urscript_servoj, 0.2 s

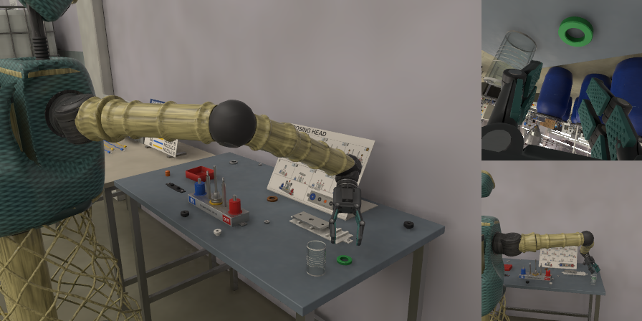R joints 107 72 44 77 -106 -105 -34, 547 -868 86, -62 -46 -64, 61 -79 -2, 58. Torso joints 728. Base. Camera -377 -1515 668, 61 73 -30, 76 -65 -4
servoj([1.8703, 1.2499, 0.7737, 1.3429, -1.8532, -1.8356, -0.5975])
rq_move(122)
set_torso([0.728])
set_base([0.000, 0.000, 0.0000])

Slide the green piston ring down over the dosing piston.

servoj([1.8434, 1.2354, 0.7596, 1.3363, -1.8393, -1.7991, -0.5776])
set_base([0.000, 0.000, 0.0002])
